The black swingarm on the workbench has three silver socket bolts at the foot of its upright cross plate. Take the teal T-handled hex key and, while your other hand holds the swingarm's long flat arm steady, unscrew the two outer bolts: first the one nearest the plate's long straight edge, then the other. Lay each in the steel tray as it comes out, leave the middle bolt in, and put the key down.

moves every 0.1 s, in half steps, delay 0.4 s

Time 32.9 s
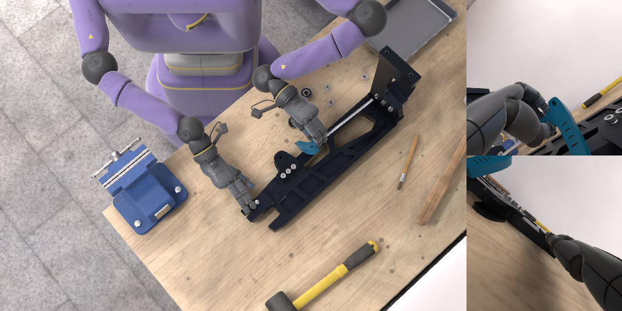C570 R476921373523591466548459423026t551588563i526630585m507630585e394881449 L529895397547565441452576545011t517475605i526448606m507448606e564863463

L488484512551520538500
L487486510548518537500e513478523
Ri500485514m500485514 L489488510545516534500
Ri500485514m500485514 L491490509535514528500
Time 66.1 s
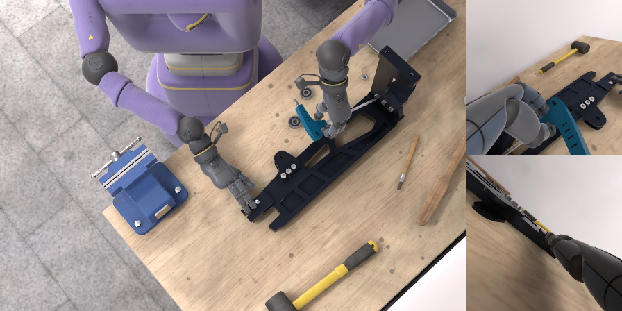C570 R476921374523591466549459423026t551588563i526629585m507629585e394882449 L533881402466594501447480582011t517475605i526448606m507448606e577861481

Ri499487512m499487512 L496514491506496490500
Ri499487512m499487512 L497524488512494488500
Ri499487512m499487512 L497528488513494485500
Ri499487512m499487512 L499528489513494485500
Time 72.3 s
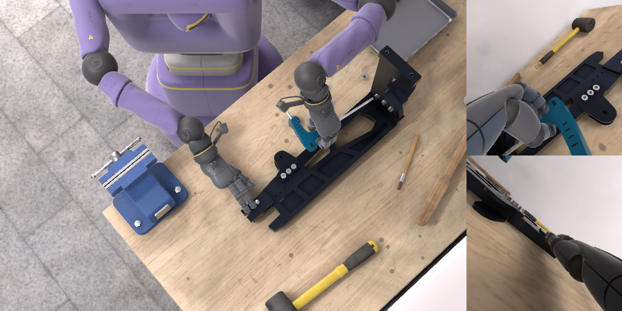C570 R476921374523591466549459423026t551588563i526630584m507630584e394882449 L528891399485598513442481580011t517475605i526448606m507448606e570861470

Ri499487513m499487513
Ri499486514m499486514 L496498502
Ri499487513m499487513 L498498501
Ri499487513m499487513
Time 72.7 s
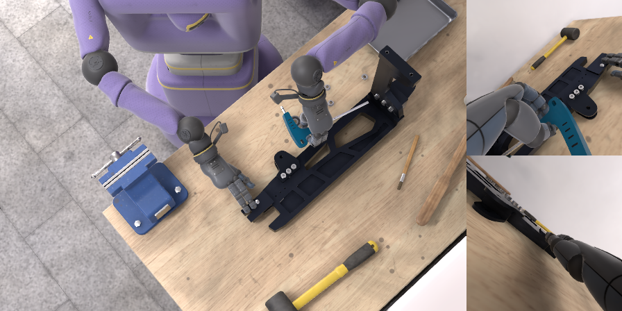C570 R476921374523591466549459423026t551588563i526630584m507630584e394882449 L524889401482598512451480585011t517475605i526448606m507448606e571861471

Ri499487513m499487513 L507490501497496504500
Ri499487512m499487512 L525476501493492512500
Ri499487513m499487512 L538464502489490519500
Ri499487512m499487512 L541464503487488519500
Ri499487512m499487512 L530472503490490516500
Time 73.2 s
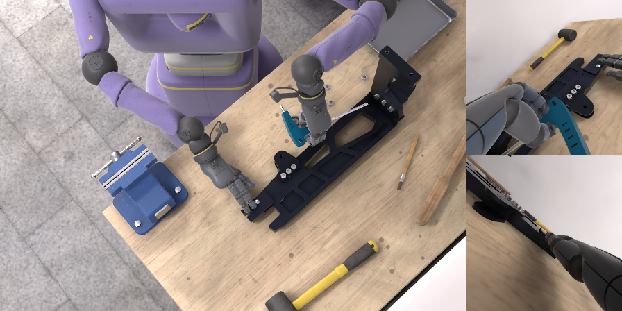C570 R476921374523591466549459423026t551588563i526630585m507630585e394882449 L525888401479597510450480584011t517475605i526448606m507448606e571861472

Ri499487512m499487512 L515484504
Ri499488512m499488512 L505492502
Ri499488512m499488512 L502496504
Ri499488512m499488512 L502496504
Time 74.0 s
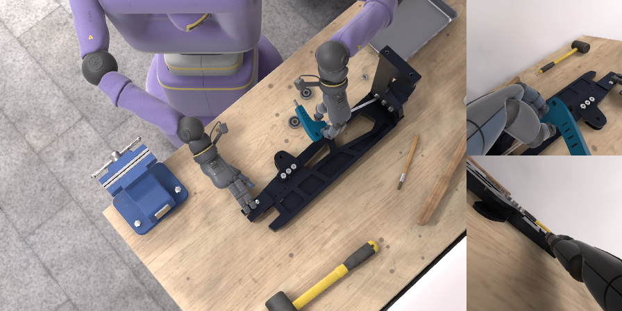C570 R476921374523591466549459423026t551588563i526630584m507630584e394882449 L533881402466594501447480582011t517475605i526448606m507448606e577862480

Ri499487512m499487512 L496506497506498493500
Ri499487512m499487512 L497514493508496489500
Ri499487513m499487513 L495522489510494489500
Ri499486513m499487513 L497528488511494486500
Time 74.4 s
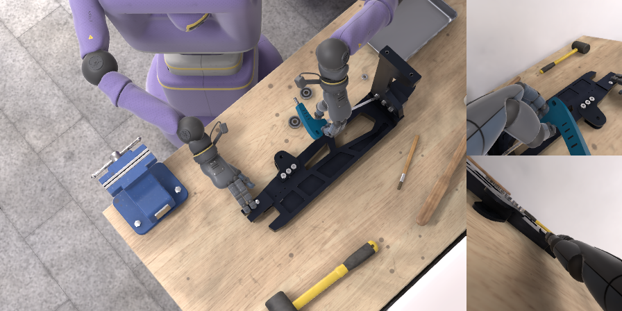C570 R476921374523591466549459423026t551588563i526630585m507630585e394882449 L533881402468595502446480582011t517475605i526448606m507448606e577861480

Ri499487513m499487513 L499530489513494485500
Ri499487513m499487513 L499526494511496486500
Ri499487513m499487513 L492522502507502486500e488496484
Ri499487513m499487513 L490518507503506488500e495496494
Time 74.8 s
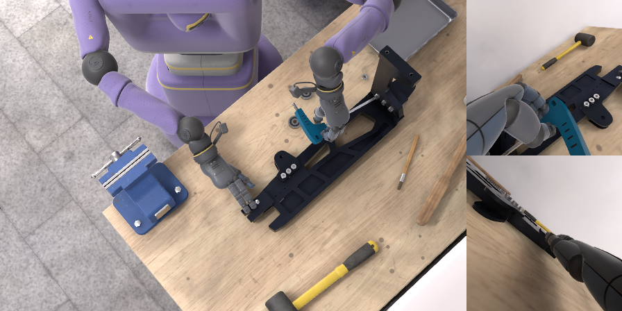C570 R476921374523591466549459423026t551588563i526630584m507630584e394882449 L533885400475597507442479579011t517475605i526448606m507448606e574861475

Ri499487513m499487513
Ri499487512m499487512
Ri499488512m499488512
Ri499488512m499488512
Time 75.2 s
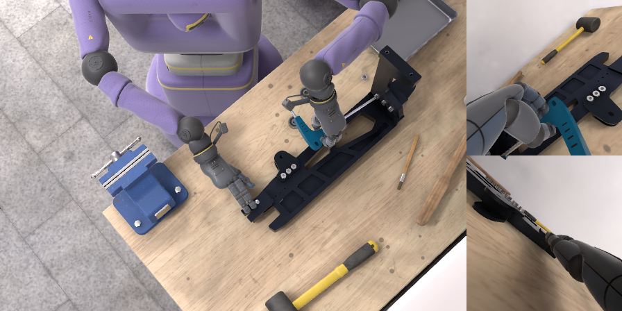C570 R476921374523591466549459423026t551588563i526630585m507630585e394882449 L532891400485598512440481578011t517475605i526448606m507448606e571861472

Ri499487512m499487512 L497502504496500495500
Ri499487512m499487512 L494508505486500485500
Ri499487512m499487512 L493512508472498474500
Ri499487512m499487512 L496510506456494463500
Ri499487513m499487513 L497508504444490456500
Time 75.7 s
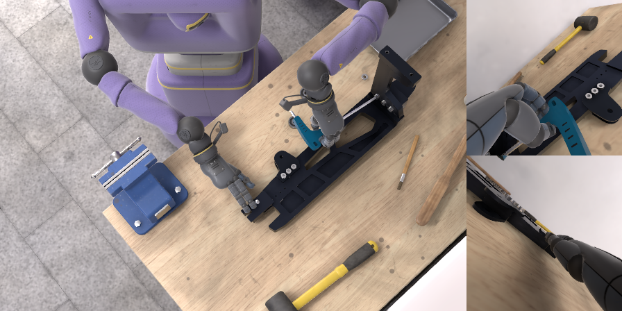C570 R476921374523591466549459423026t551588563i526630585m507630585e394882449 L532892400488599510440485578011t517475605i526448606m507448606e571861472

Ri499487513m499487513 L499508503437488452500
Ri499487513m499487513 L499506503437490450500
Ri499487513m499487513 L499506503442492452500e481522474
Ri499487513m499487513 L498506501450494460500
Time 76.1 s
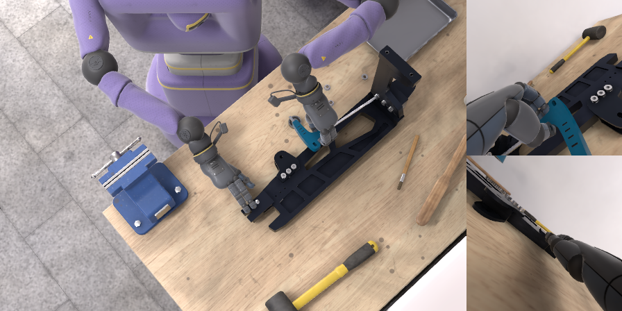C570 R476921374523591466549459423026t551588563i526630584m507630584e394882449 L532894400517596476438529573011t517475605i526448606m507448606e573864473

Ri499487513m499487513 L496504502461496470500
Ri499487513m499487513 L493502499478496482500
Ri499487512m499487512 L486498489498498496500
Ri499487512m499487512 L482494486514502511500
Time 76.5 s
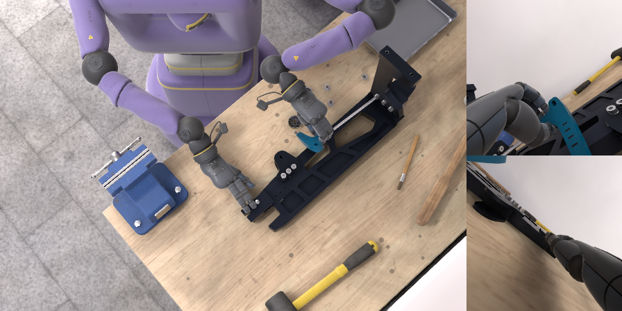C570 R476921374523591466549459423026t551588563i526630584m507630584e394882449 L533896399545569444451572549011t517475605i526448606m507448606e570868469

Ri499487512m499487512 L484482494526508527500
Ri499487512m499487512 L493472503536514543500
Ri499487512m499487512 L499462507543518553500e532466544
Ri499487513m499487512 L502458510548520559500
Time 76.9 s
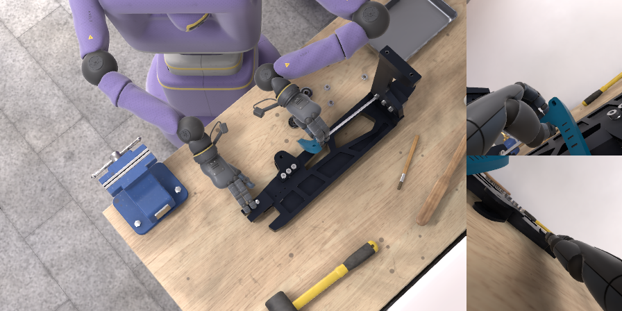C570 R476921374523591466549459423026t551588563i526630585m507630585e394882449 L530896397544570445450571550011t517475605i526448606m507448606e567870465

Ri499487513m499487513 L509456509552520562500
Ri499487513m499487513 L516460506552522564500
Ri499487513m499487513 L517464503545520556500
Ri499487513m499487513 L515472504531514543500
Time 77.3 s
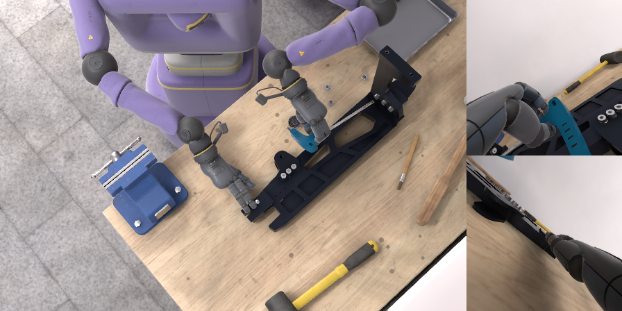C570 R476921374523591466549459423026t551588563i526629585m507629585e394882449 L529890399512593465438534571011t517475605i526448606m507448606e573864474

Ri499487513m499487513 L511484504518508525500
Ri499487513m499487513 L506492504
Ri499488512m499488512 L502496504
Ri499488512m499488511 L500496504500500500500
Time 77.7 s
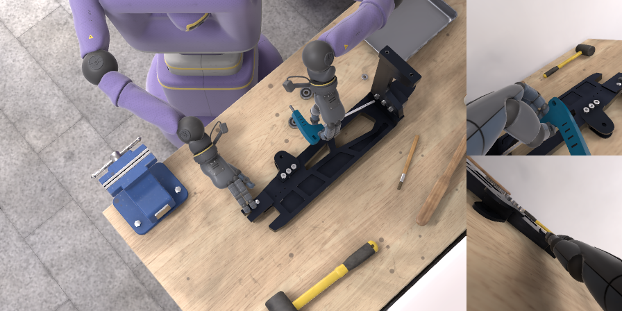C570 R476921374523591466549459423026t551588563i526630585m507630585e394882449 L532883401471596497445485582011t517475605i526448606m507448606e576862479

Ri499488511m499488511 L500496504
Ri499488511m499488511 L501494506
Ri499487512m499487512 L500492504
Ri499487513m499487512 L499492503502500499500
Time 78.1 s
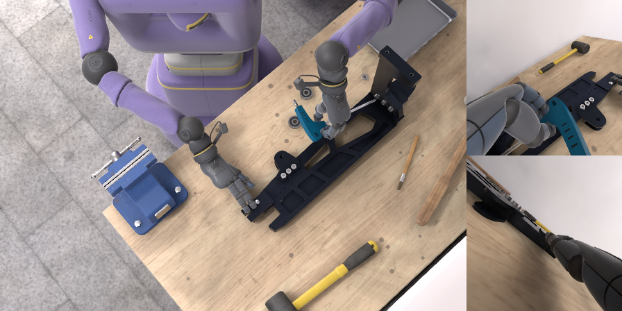C570 R476921374523591466549459423026t551588563i526630585m507630585e394882449 L533881401466594501447480582011t517475605i526448606m507448606e577862480

Ri499486513m499486513 L498498501503498496500
Ri499486513m499486513 L496506497506496493500
Ri499486513m499486513 L494514492508496489500
Ri499486513m499486513 L495522489511494486500
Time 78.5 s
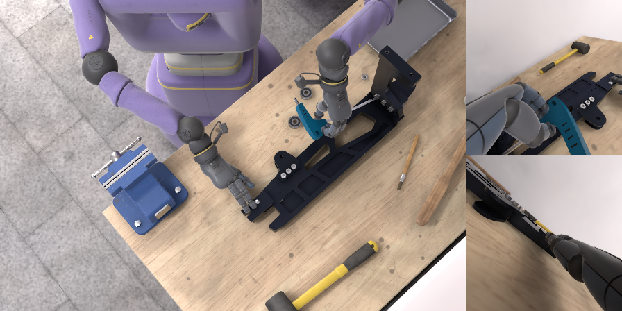C570 R476921374523591466549459423026t551588563i526630584m507630584e394882449 L533880402467594502447480582011t517475605i526448606m507448606e577861480

Ri499487513m499487513 L497528488513494485500
Ri499487513m499487513 L499530489513494485500
Ri499486514m499486513 L499528494509498487500e486496480
Ri499487513m499487513 L493524503505502487500
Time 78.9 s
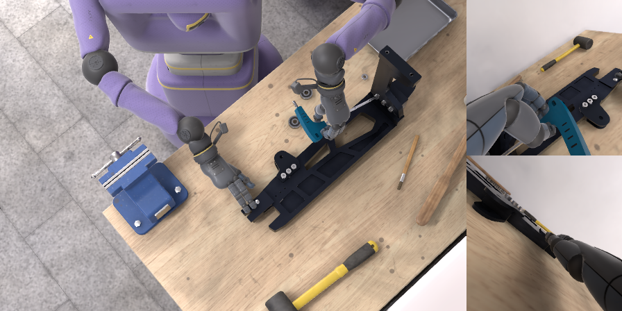C570 R476921374523591466549459423026t551588563i526629585m507629585e394882449 L532884400473596505443480579011t517475605i526448606m507448606e574861476

Ri499487513m499487513 L490514507504504489500
Ri499487513m499487513 L494506505502504495500
Ri499487513m499487513
Ri499487512m499487512
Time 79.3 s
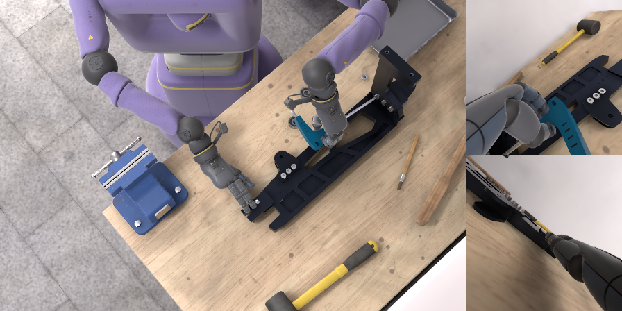C570 R476921374523591466549459423026t551588563i526630585m507630585e394882449 L532890399483598512440480577011t517475605i526448606m507448606e572860472

Ri499488512m499488512
Ri499488512m499488512 L497502504495500494500
Ri499487512m499487512 L494510505485500483500
Ri499487512m499487512 L493512508469498473500
Ri499487512m499487512 L496508506453492462500
